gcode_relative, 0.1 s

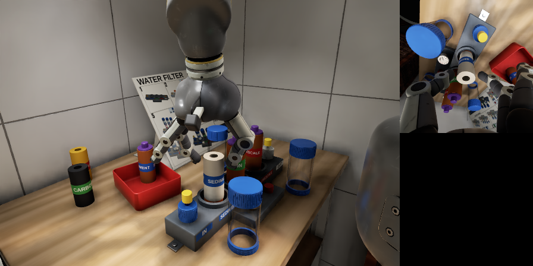R 471 148 864, 21 -15 -97, 60 80 1, 53, tips 0 -39 176, 30 113 167, 0 37 178, -30 111 167. Camera 41 310 1081, 90 -28 -34, -31 -95 -3

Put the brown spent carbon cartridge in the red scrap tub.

G91 G1 X0.0 Y0.1 Z0.9 A0.0 B0.0 C0.0 S54.0
M100 (index) 0.0 2.0 -2.2
M100 (ring) 0.0 3.0 -2.6
